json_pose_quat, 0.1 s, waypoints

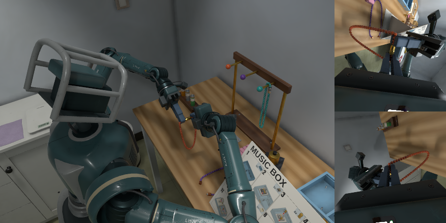R 406 14 1023, -1 86 -50, 0 -50 -86, 6. L 360 27 1022, 0 -86 -50, -1 -50 86, 6. Base. Camera 60 -622 1690, 27 71 -65, 89 -44 -11
{"right": {"position": [0.406, 0.014, 1.023], "rotation": [0.499, -0.867, -0.003, 0.003], "gripper": 0.006}, "left": {"position": [0.360, 0.027, 1.022], "rotation": [0.498, 0.867, -0.003, 0.002], "gripper": 0.006}, "base": [0.000, 0.000, 0.000]}

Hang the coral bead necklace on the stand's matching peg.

{"right": {"position": [0.407, 0.014, 1.023], "rotation": [0.494, -0.869, -0.001, 0.000], "gripper": 0.004}, "left": {"rotation": [0.498, 0.867, -0.005, 0.000], "gripper": 0.000}, "base": [-0.001, 0.000, 0.000]}
